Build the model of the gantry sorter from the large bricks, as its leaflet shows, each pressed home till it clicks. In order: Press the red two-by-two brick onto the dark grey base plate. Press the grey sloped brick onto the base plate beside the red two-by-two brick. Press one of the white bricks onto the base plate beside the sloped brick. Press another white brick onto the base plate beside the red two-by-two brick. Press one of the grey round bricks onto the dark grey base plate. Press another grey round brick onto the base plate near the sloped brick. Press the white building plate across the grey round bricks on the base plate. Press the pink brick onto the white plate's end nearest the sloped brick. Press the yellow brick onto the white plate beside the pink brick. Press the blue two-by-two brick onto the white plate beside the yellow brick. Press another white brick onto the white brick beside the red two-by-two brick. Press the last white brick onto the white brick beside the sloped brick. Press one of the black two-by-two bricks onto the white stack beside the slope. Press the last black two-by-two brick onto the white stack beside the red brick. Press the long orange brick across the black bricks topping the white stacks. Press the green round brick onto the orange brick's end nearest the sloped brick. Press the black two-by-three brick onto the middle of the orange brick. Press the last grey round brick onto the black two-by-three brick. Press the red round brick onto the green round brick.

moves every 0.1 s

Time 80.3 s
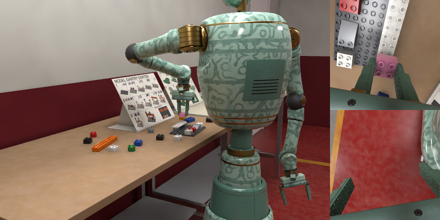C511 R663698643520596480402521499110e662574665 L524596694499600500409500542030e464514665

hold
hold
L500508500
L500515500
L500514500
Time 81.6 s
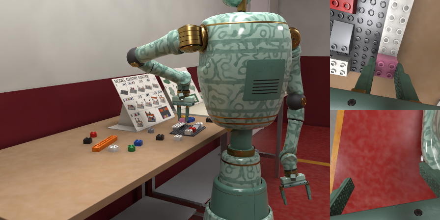C511 R663698643520596480402521499110e661574665 L525604695500600500409500542030e466519665

L500508499
L500504499
L500501499
L500500500
hold
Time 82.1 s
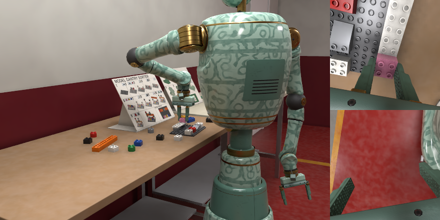C511 R663698643520596480402521499110e662574665 L525604695500600500409500542030e466519665

hold
hold
L500500499500500500510
hold
L500500500
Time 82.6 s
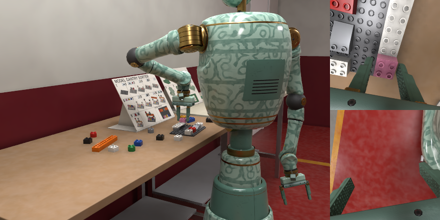C511 R663698643520596480402521499110e662574665 L525604694500600500409500542040e466519665

hold
hold
L500500500500500500490
hold
hold
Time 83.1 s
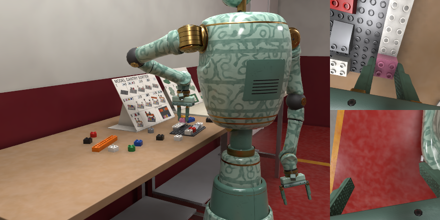C511 R663698643520596480402521499110e662574665 L525604695500600500409500542031e466519665

L500499499500500500511
hold
L500500500
hold
hold
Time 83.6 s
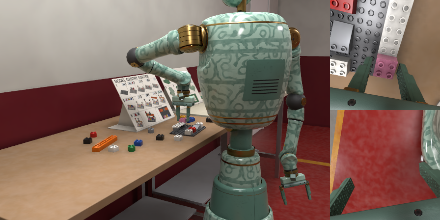C511 R663698643520596480402521499110e662574665 L525604694500600500409500542042e466519665

hold
L500485503500500500504
L501474509
L501480525
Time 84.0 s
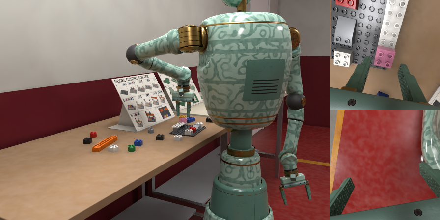C511 R663698643520596480402521499110e662574665 L525597697500600500409500542046e465516665

L502494542
L502502551500499500500
L502505553
L501506552
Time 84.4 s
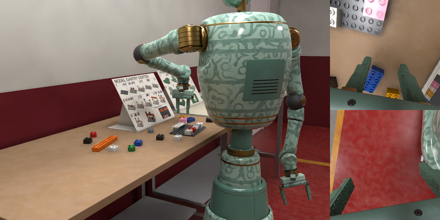C511 R663698643520596480402521499110e662574665 L526598719500600499409500541046e473515674

L501507551501499500500
L501507550
L501506547
L501505539
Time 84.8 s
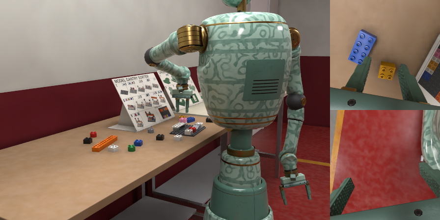C511 R663698643520596480402521499110e662574665 L526601740500600499409501541046e486519683

L501504530501499500500
L500502516
L500500505
hold
